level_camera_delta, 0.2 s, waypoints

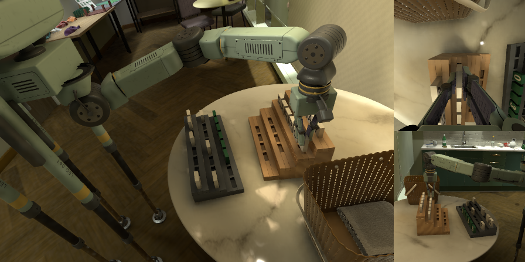R 212 448 428, 0 100 0, -100 0 2, 11. Base. Camera 1346, -13 65 75, 98 19 0

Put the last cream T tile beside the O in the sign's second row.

R500501501500500500489
